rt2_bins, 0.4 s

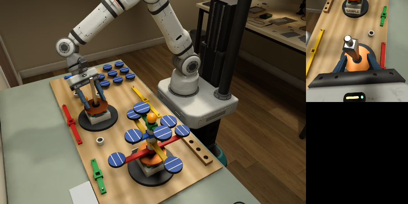R 549 69 943, -15 57 -81, 97 26 0, 62. Camera 708 792 1508, -39 -67 -63, -87 50 0

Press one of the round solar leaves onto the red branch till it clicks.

0 116 85 140 104 122 151 111
